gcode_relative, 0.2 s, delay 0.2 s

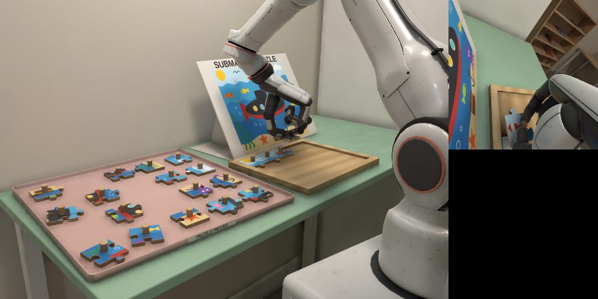R 635 -235 56, 0 -2 -100, -43 -90 2, 0, tips 24 50 154, 26 79 156, 9 64 89, -15 61 80, -31 59 72. Base. Camera -204 538 374, 80 -53 -30, -55 -83 -1

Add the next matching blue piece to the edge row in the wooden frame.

G91 G1 X-0.7 Y-1.4 Z-6.4 A-0.1 B0.0 C-0.5 S0.0
